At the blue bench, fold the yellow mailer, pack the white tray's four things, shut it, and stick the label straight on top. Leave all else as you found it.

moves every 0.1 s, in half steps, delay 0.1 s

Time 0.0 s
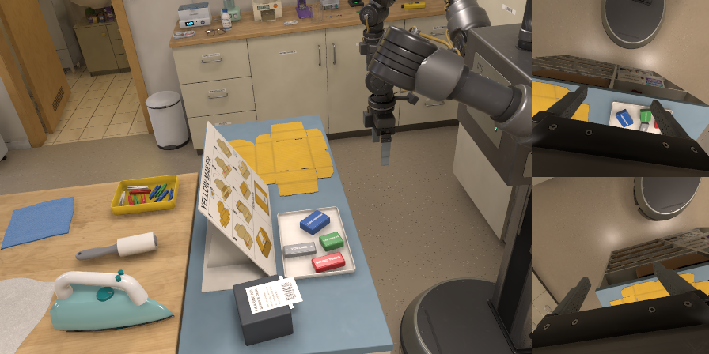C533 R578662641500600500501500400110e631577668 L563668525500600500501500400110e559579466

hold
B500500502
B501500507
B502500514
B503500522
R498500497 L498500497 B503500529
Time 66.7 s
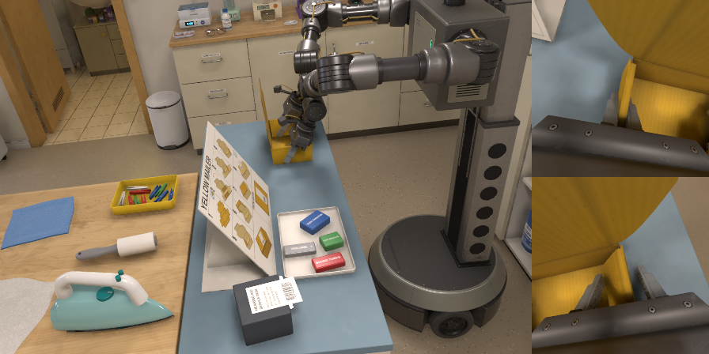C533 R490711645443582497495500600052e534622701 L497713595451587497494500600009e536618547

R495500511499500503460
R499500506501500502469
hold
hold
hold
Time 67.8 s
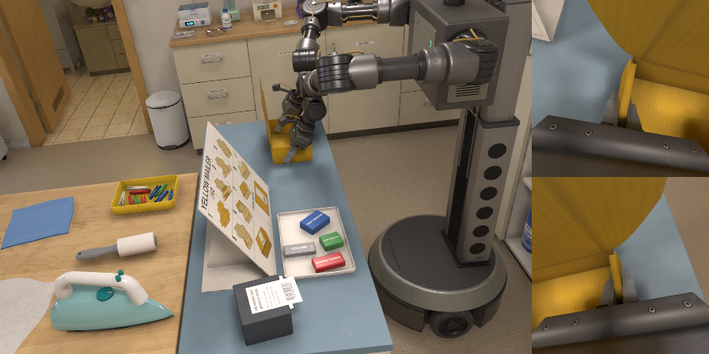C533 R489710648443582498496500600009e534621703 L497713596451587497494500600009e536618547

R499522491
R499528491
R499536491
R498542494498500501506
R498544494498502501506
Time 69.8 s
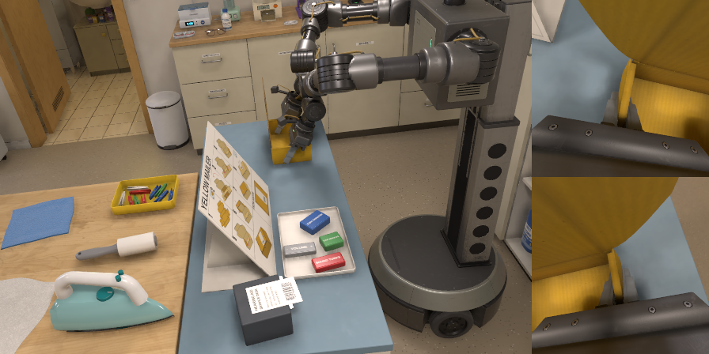C533 R489712648446584497495500600010e534623703 L496713595451587497494500600009e536618547

R499546498
R496504501500500500500 L496504501
R496504501500500500507
hold
hold
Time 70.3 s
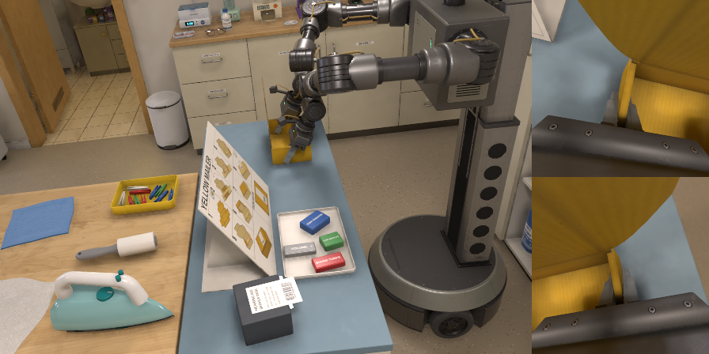C533 R489712647448585497494500600010e534622703 L496713595452587497493500600009e536618547

hold
R498506501499502503515 L498504501500500500515
hold
R499506498 L497504499
hold
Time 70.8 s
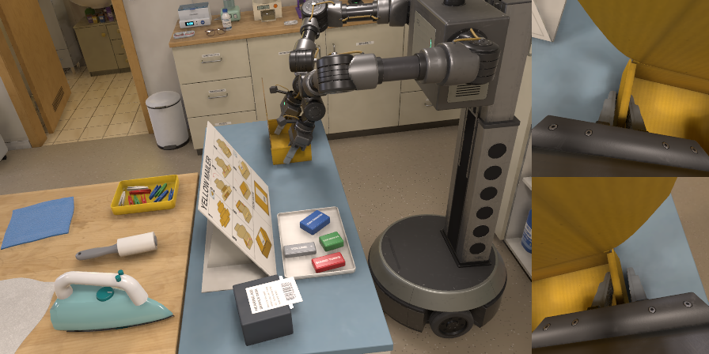C533 R489712648447585497495500600025e534623703 L496713595452588497493500600024e536618547

R499496498 L497494499
R502456499 L500456500
R504412499 L503416501
R510388501501498502500 L507394500
R512392511502494499500e513418520 L512398489500496500500
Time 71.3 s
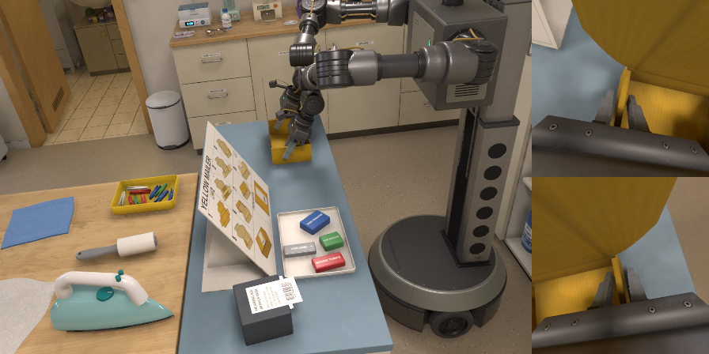C533 R489703648447585497495501600025e534617704 L496705595452588497493500600024e537612546

R515420538501484494500e523436557 L518426462498486501500
R518446567503474491500 L523458430498474501500e517440472
R521466589506464487500 L527486400499466498500e520450458
R526474598506458487500 L529498385501466497500e520476436
R530476603506456487500 L528506369501468494500e524494410
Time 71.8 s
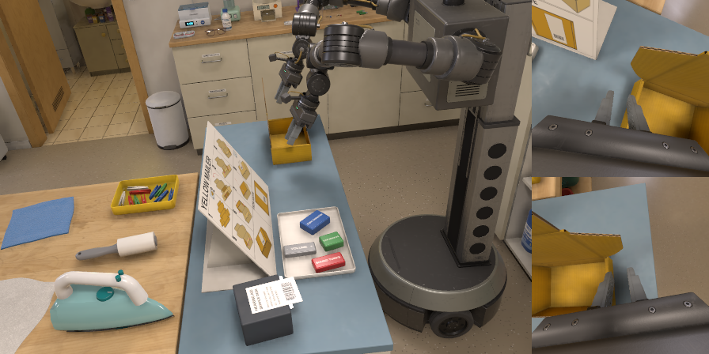C533 R493684660453588490477499597025e542602721 L501688582452587489477500597024e541595539

R529476601506456487500 L525510364503472493500e532502397
R529478601506456484500 L522514363503474491500e538506395
R526480593506460487500 L520514371503476491500
R514488558502476492500 L519514377504476492500
L519518380504478492500
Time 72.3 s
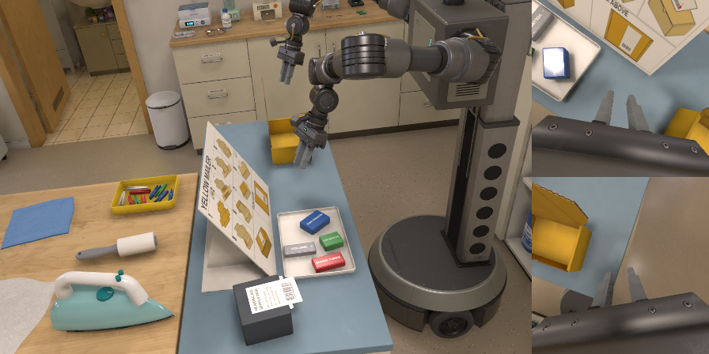C533 R501678686470593479441499581025e559600748 L508690547462590480453500588024e550596512

R500500500502500499500 L517520378504478492500
L517522378503478493500
L518520382503478493500
L517516400504482495500
L511508440502488496500
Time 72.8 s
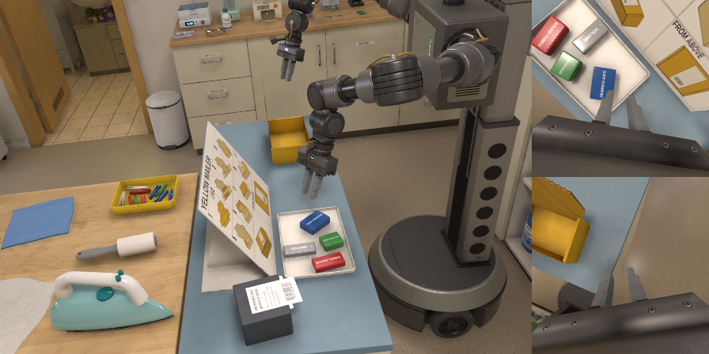C533 R501677689472594479439499579025e560600749 L513695515472593477436500577024e565602490

L504504478
hold
hold
R500500500
hold
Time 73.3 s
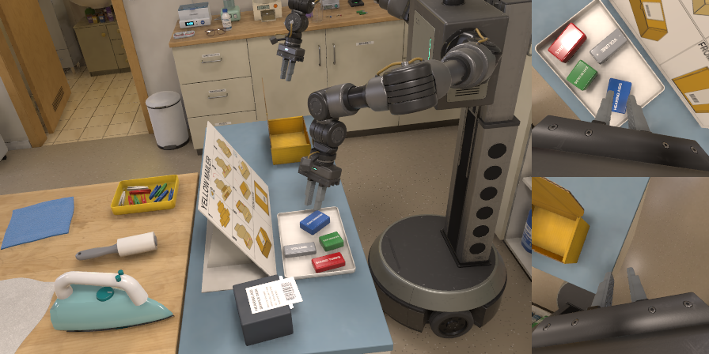C533 R501678689472594479439499579025e560600749 L514697508475594477432500574024e569604486

R502498499 L501498502
R503496501 L501498502
L501498502
R503498501
hold
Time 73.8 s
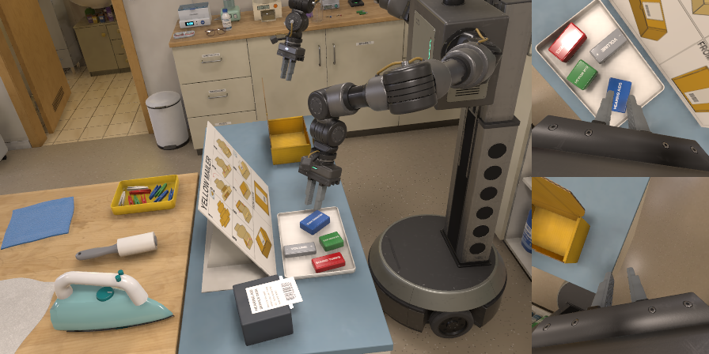C533 R502677689472594479439499579025e560600749 L514696508475594477432500574024e569604486

hold
L506518501501502502540
L510538501501502502540
L510552501500502500540
L504556499500502500540
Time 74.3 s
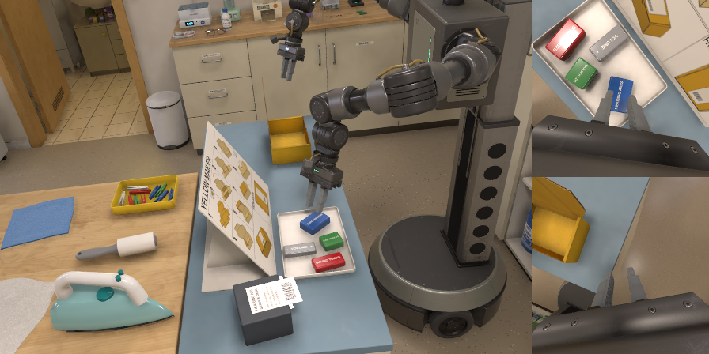C533 R502677689472594479439499579025e560600749 L515700508474594477433500574034e569606485

L502554499500500500528e494544499
L500546500e498544497
L501528502e499524498
hold
hold
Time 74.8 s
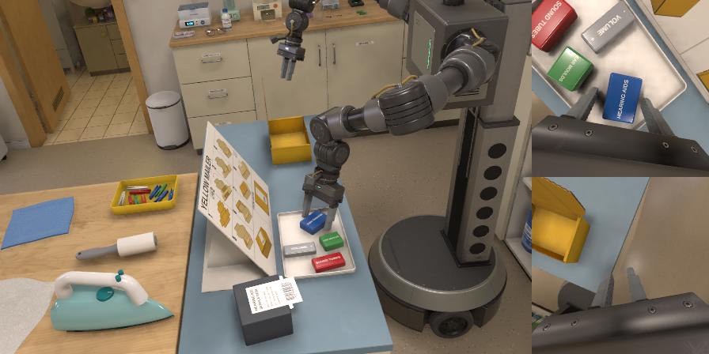C533 R502677689472594479439499579025e560600749 L516712508475594477433500574076e568615485

hold
L500500500500500500460
L499500498500500500460
R500500500 L500500500500500500460
L500500500500500500460
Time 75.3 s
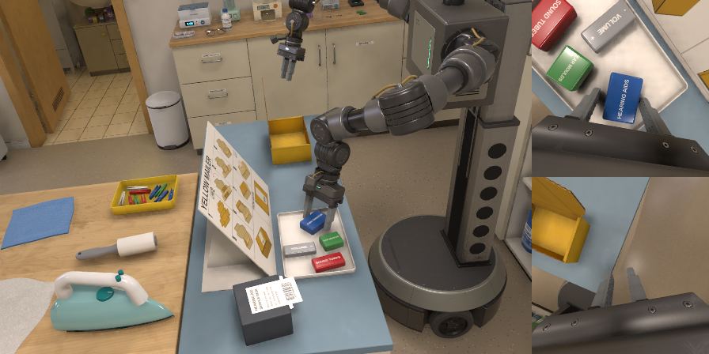C533 R502677689472594479439499579025e560600749 L516712508474594477433500574062e568615485

L500500500500500500460
L500500500500500500490
L500500500500500500490
L500500500500500500490
L500496500
L500482500
L500464500
L501444502
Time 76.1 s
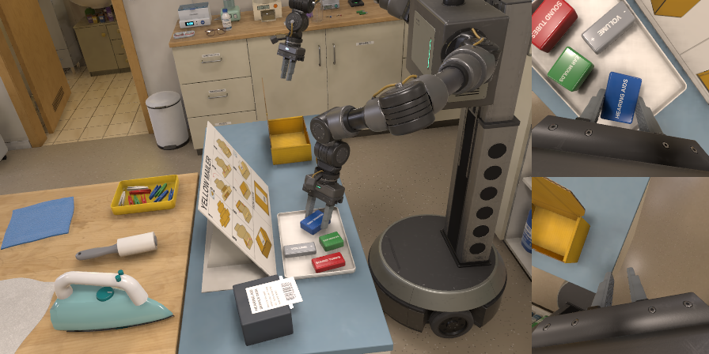C533 R502677689472594479439499579025e560600749 L516711508474594477433500575051e568614485

L503436501
L502456499
hold
hold
L500500500
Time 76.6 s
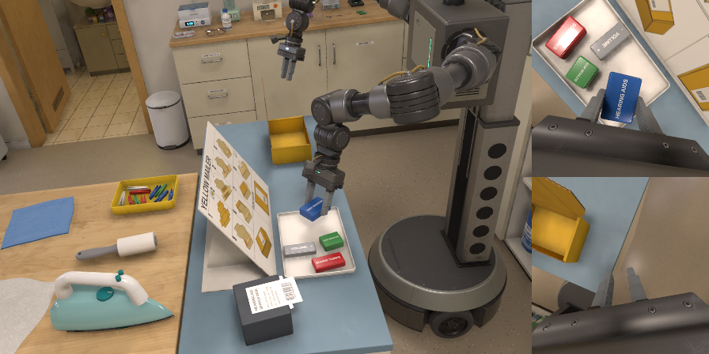C533 R502677689472594479439499579025e560600749 L516700508474594477433500574051e570609484

L498498508500502500500
L494492552500510500500
L487486600500518500500e449482550
L483482622500522500500e435478572
L481482628500522500500e435480579
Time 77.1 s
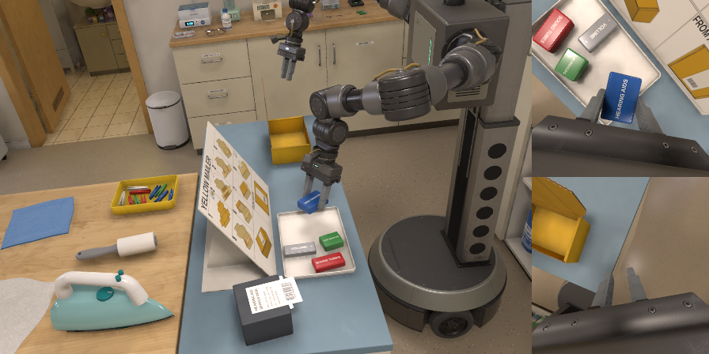C533 R502677689472594479439499579025e560600749 L515699518473594479438500579051e565607489

L484484628500522500500e438482584
L486486624500522500500e444486585
L484486624500522500500e448480595
L482488625500522500500e455466602
L484490624500524500500e462472602
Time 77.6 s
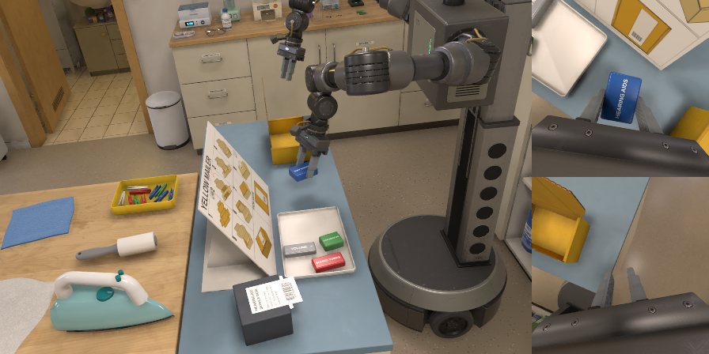C533 R502677689472594479439499579025e560600749 L510695551469594485455500590051e549602512

L484490624500522500500e468488596
L483492619501522502500e473498593
L482496618503524501500e477502592
L483500615502524499500
L483502615500522500500
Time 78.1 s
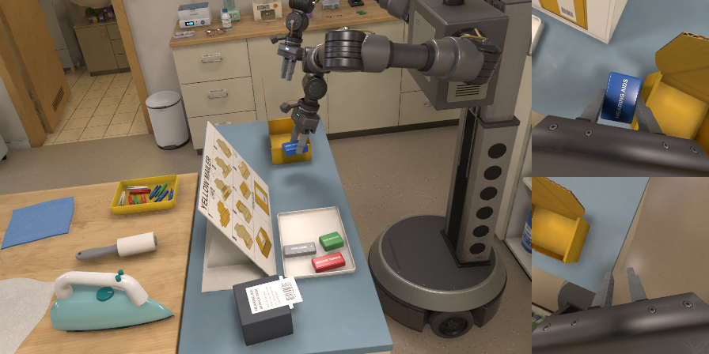C533 R502677689472594479439499579025e560600749 L505693584467594491475500597051e540599538

L483502615501522502500
L483500605501522502500
L491500566501514502500
L497500524
hold
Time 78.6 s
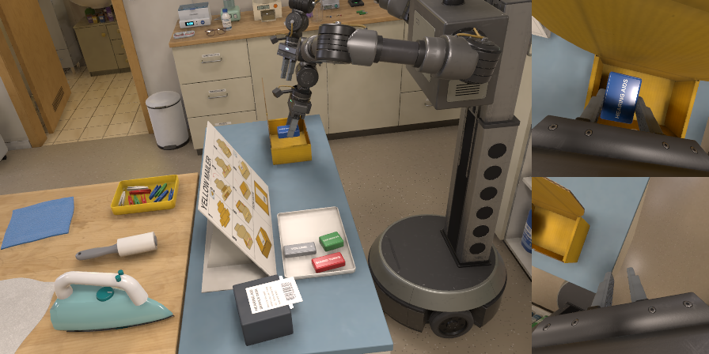C533 R502677689472594479439499579025e560600749 L501693611466594497493500600051e538601559

hold
hold
hold
L507526500
L513554498
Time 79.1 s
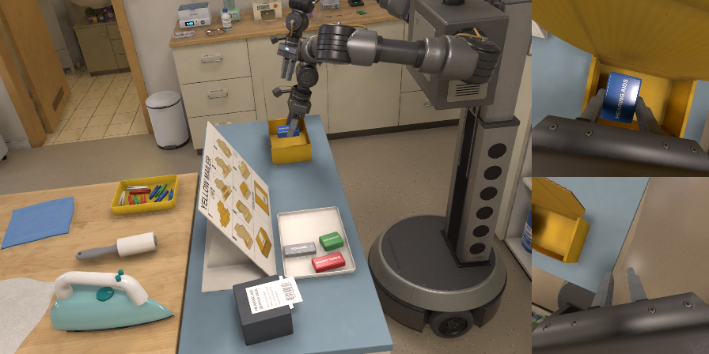C533 R502677689472594479439499579025e560600749 L501693611465594498494500600051e538602559

L511574498e493544512
L503576501e494546513
L501564502e496544508
L500546500e496538505
L499522498
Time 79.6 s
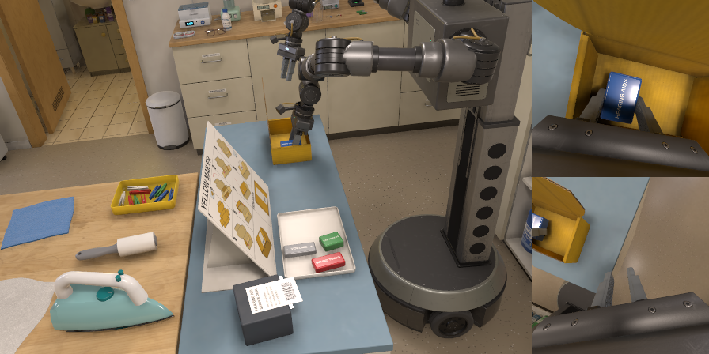C533 R502677689472594479439499579025e560600749 L503710611466594498494500600051e536613562

L502506499
hold
hold
L500504500500500500510
hold
hold
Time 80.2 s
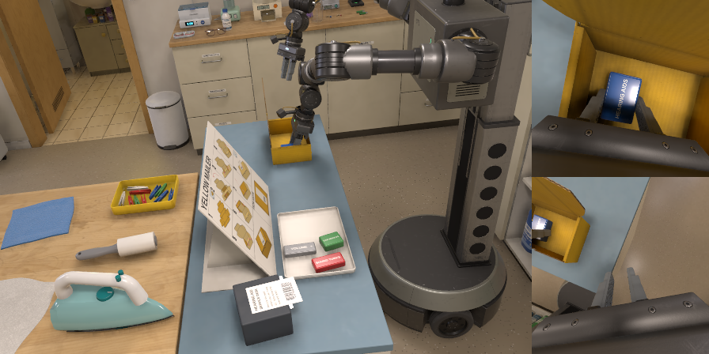C533 R502677689472594479439499579025e560600749 L503713611465594498493500600056e536615562

hold
L502474499
L506430498
L508400494
L511396488
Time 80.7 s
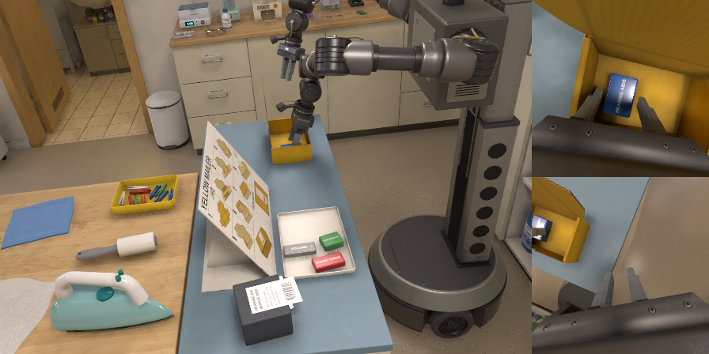C533 R502677689472594479439499579025e560600749 L503704611465594498494500600061e537611561

L511418459499498498500
L513454415499496498500e512456417
L517482381500494500500e515474389
L519492362500492500500e522484375
L520498360502492499500e530492372
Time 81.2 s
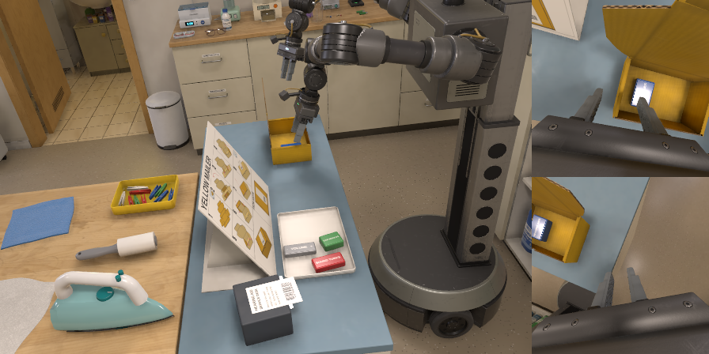C533 R502677689472594479439500579025e560600749 L507689591465594497490500600061e540597544

L518500361500494500500
L518504361499496498500
L515506360499496498500
L514508361500496500500e567512384
L512508360500496500500
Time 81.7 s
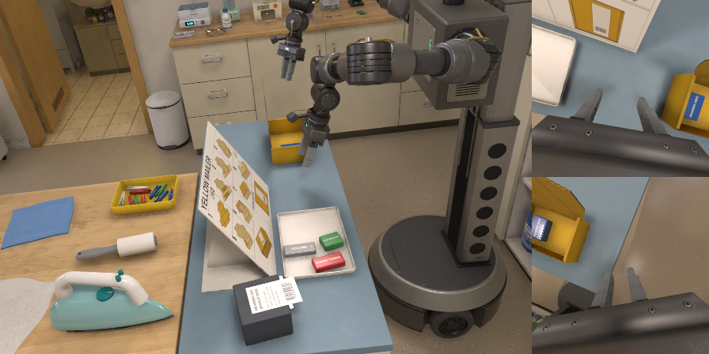C533 R502677689472594479439499579025e560600749 L511690554466594495486500599061e551597510

L515508363500496500500
L516508365499496498500
L514508369499496498500e586520419
L512508370498494501500
L511508372e587540432
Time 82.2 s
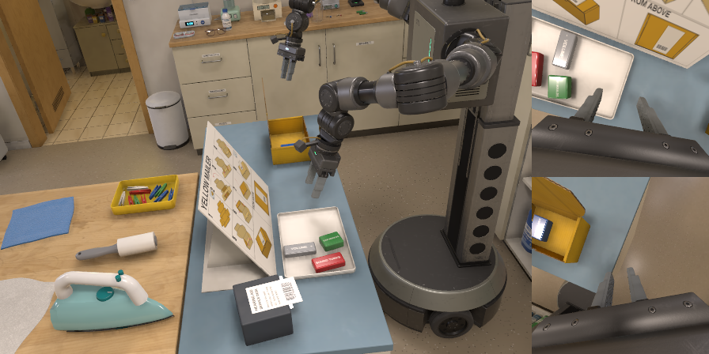C533 R502677689472594479439499579025e560600749 L515692518466594494482500598061e574603482

L512510374500496500500
L512510374500496500500
L512510374498496501500
L514510376498496501500
L514510376500496500500
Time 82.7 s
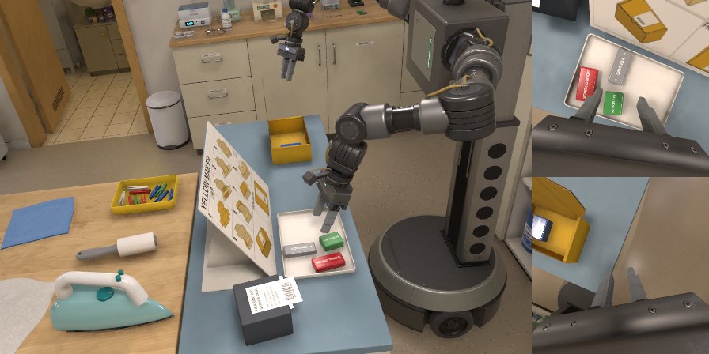C533 R502677689472594479439499579025e560600749 L519695484466594493479500598061e595612468

L509506405500496500500
L504502452
hold
L499498503
hold
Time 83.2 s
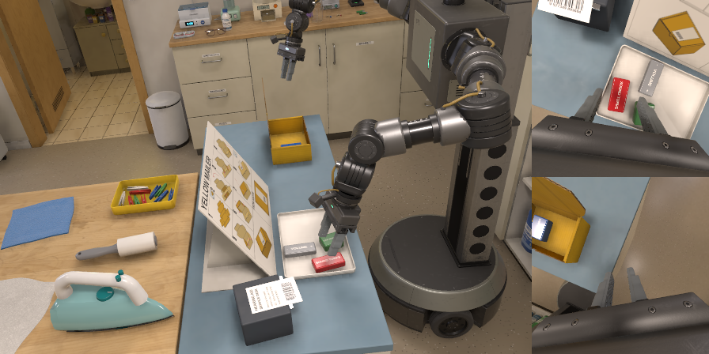C533 R502677689472594479439499579025e560600749 L520696468466594493477499597061e602615466

hold
L500532500500502500503
L501560502
L501570502
L498556501
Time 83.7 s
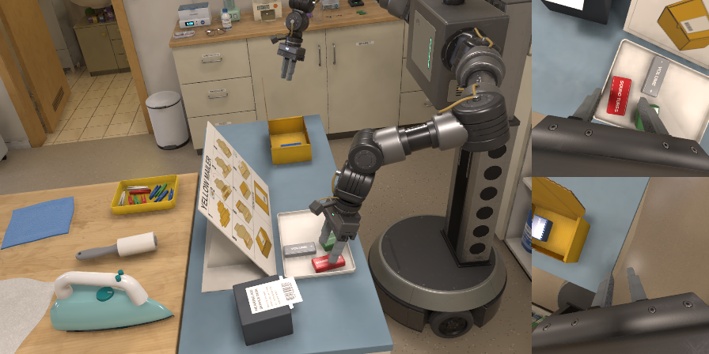C533 R502677689472594479439499579025e560600749 L520704469467594493478500597064e601617466

L500532500
hold
hold
hold
hold
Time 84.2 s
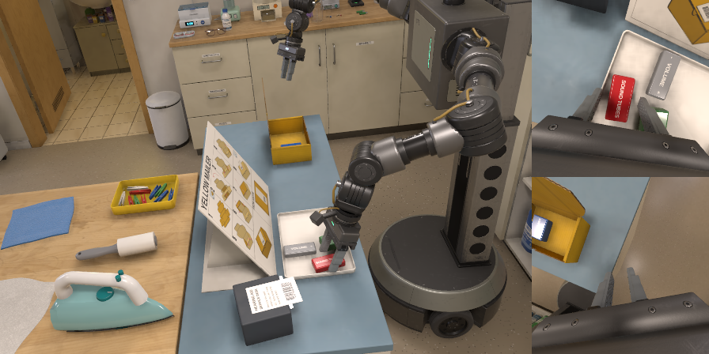C533 R502677689472594479439499579025e560600749 L520710468466594493478500597064e599619466

hold
L498500501
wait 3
L500500500500500500460
L500500500500500500460
L500500500500500500460
L500498500500500500460
L500498500500500500460
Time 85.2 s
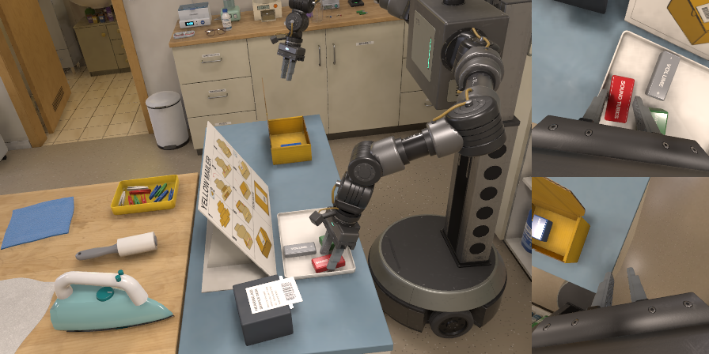C533 R502677689472594479439499579025e560600749 L520710469466594493478500597040e599619466

L500500500500500500490
L500500500500500500490
L500500500500500500490
L500490500
L500474500
L500452500
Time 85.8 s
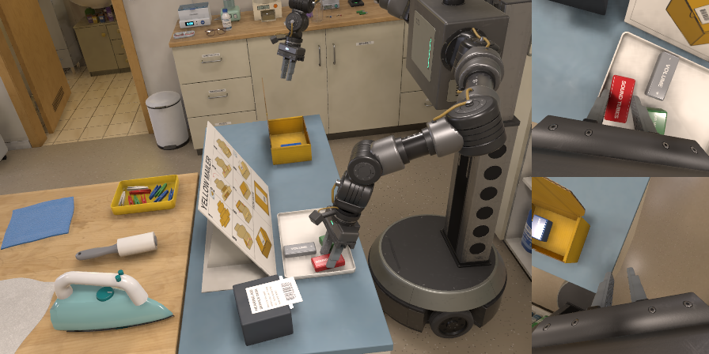C533 R502677689472594479439499579025e560600749 L520709469466594493478500597039e599619466

L501436502
L501442502
L502470499
hold
hold
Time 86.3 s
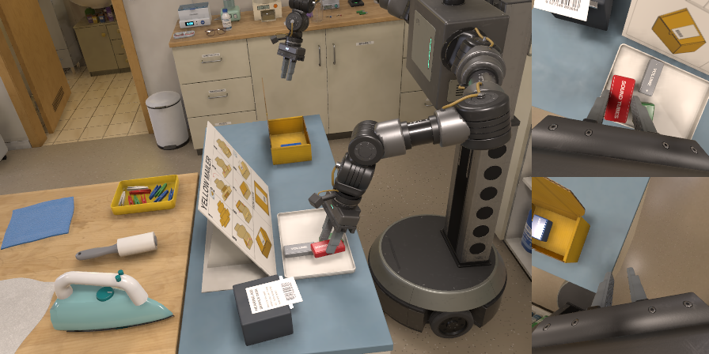C533 R502677689472594479439499579025e560600749 L520697468466594493477500597039e602616466

hold
hold
hold
L501500502
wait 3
L493494555500502500500
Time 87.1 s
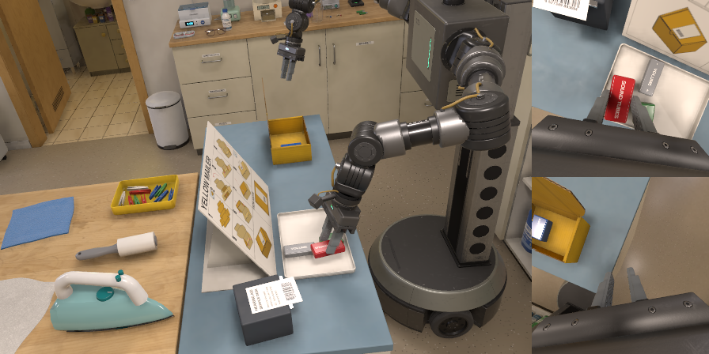C533 R502677689472594479439499579025e560600749 L520698469466594493478500597039e602616466

L486490610
L484488638497504499500e443480523
L484488635500504500500e436474530
L486488634502504499500
L486488631502504499500
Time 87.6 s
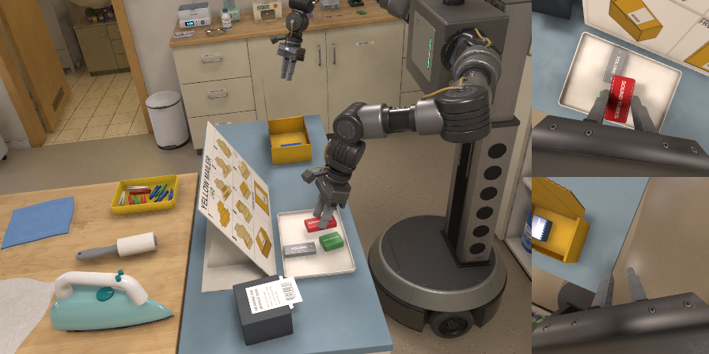C533 R502677689472594479439499579025e560600749 L517696494466594493480500598039e591612470

L486490631500504500500
L485490633500504500500
L485490633502504499500e409476577
L484490635502504499500e408478590
L485492633500504500500e414480595
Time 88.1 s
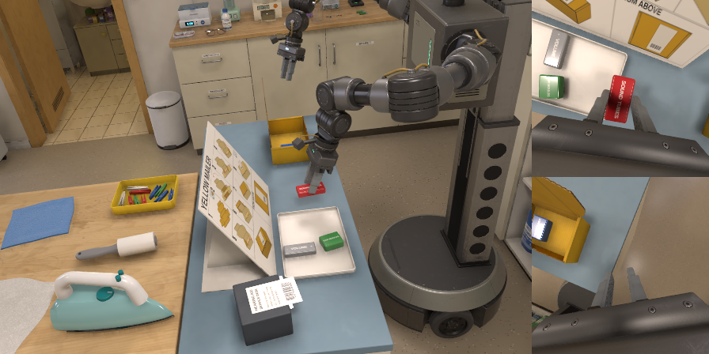C533 R502677689472594479439499579025e560600749 L513693529466594494483500599039e568607486

L486494631500506500500e422482602
L486492634
L486492634500504500500
L485494630500504500500e448472624
L485496625500504500500e459470623
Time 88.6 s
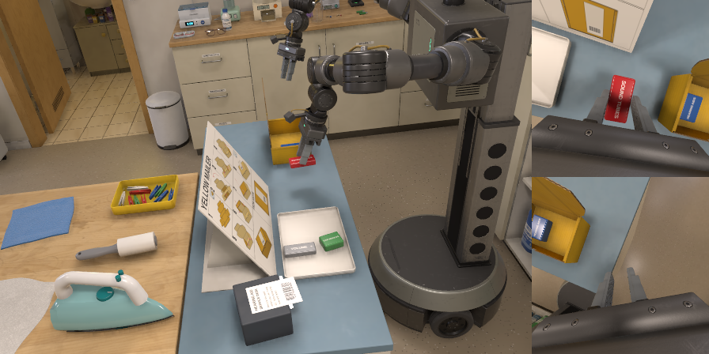C533 R502677689472594479439499579025e560600749 L509691564466594495487500599039e547602514

L485496623501504502500e468486618
L485498623501504502500e474500613
L484500621500504500500
L483500619500504500500
L486500620
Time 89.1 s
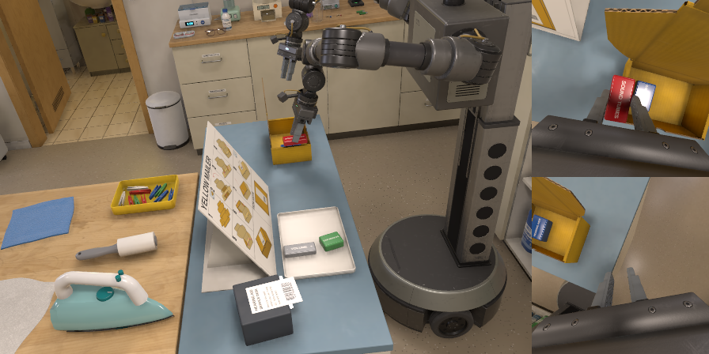C533 R502677689472594479439499579025e560600749 L505690597466594496490500599039e539599547

L485502618501504502500
L485502618501506502500
L486500610
L492500570
hold
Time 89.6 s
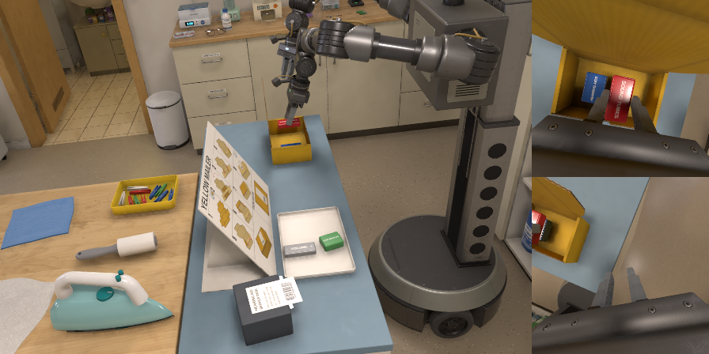C533 R502677689472594479439499579025e560600749 L500691629466594497493500600039e540604576

hold
hold
hold
hold
L499532503e499514506
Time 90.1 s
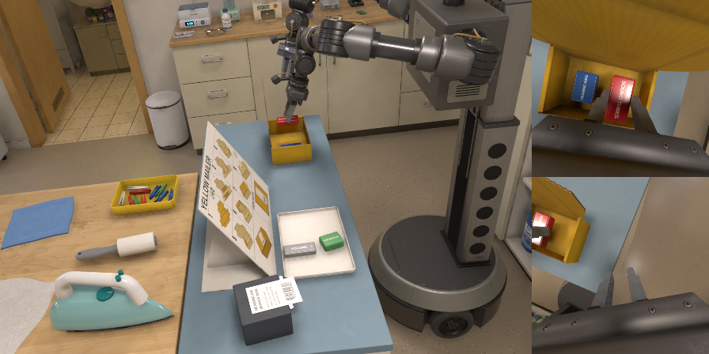C533 R502677689472594479439499579025e560600749 L500691631465594498494500600039e540604579

L500564500
L501578497
L499574498
L500558500
L502538499
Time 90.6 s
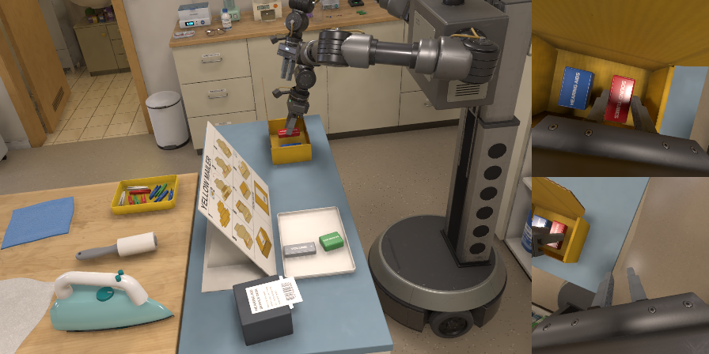C533 R502677689472594479439499579025e560600749 L500706632465594498493500600039e540614581

L502518499
L500506500
hold
hold
L500504500500500500510
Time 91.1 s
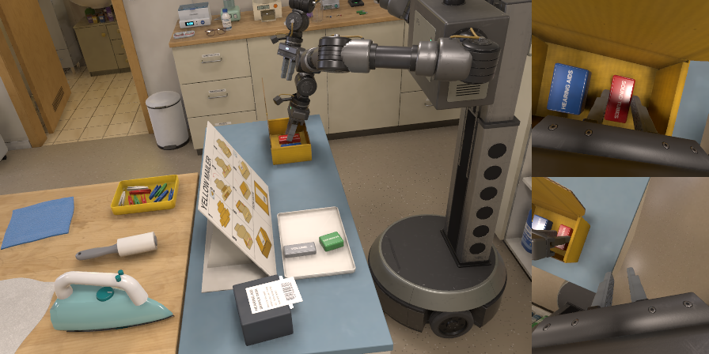C533 R502677689472594479439499579025e560600749 L500710632465594498494500600039e540617582

hold
hold
hold
L500492500
L503454501
L505416497
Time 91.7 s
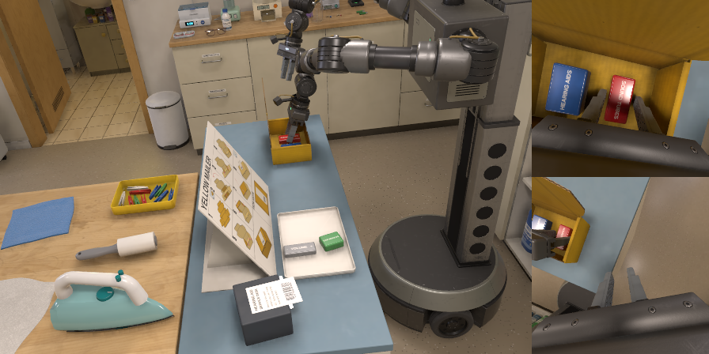C533 R502677689472594479439499579025e560600749 L500711632465594498494500600049e539617582

L508404487
L510414472
L506446433
L504476397e491466400
L502494374
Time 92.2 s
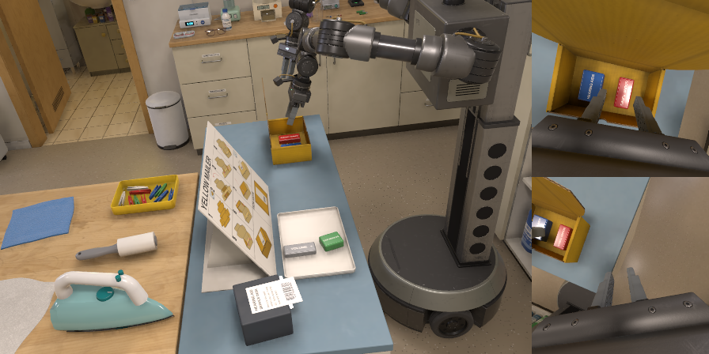C533 R502677689472594479439500579025e560600749 L502690625465594498494500600049e539603572

L504496368
L505498367
L506498369
L505498370e526490380
L502500366
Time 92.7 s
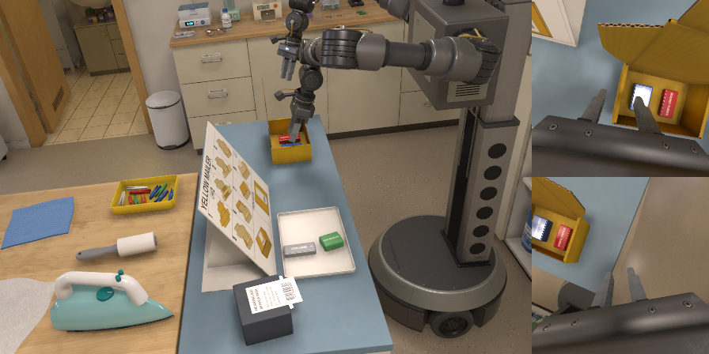C533 R502677689472594479439499579025e560600749 L503689591465594498494500600049e540599539

L501504367
L500506370
L499508369
L496508368500498500500e560510398
L497508370
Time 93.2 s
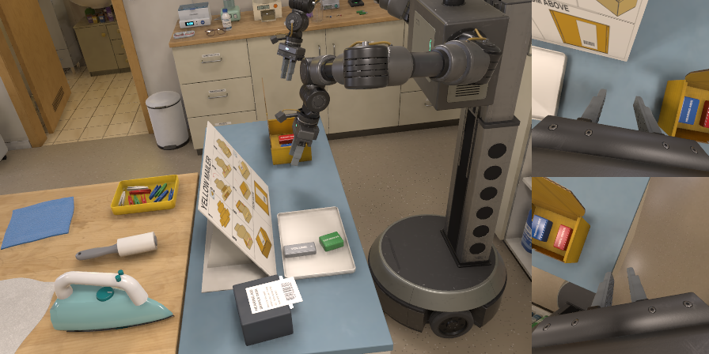C533 R502677689472594479439499579025e560600749 L503690556465594498494500600049e551600508

L498506374
L498510374
L498510374
L499510379e559514444
L498510381e552510456
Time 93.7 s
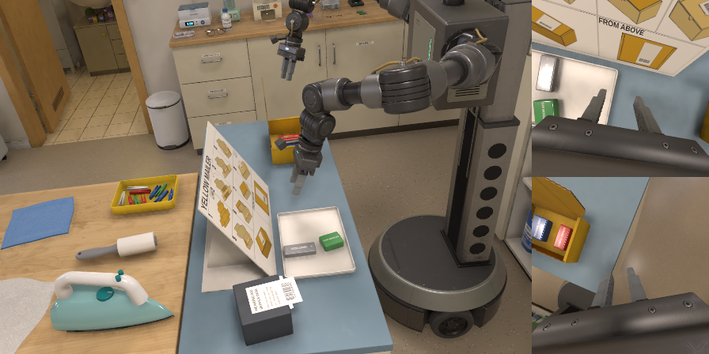C533 R502677689472594479439499579025e560600749 L503693522465594498493499600049e569605486

L497510384
L497510384
L498508381e539528469
L499510390
L501508430
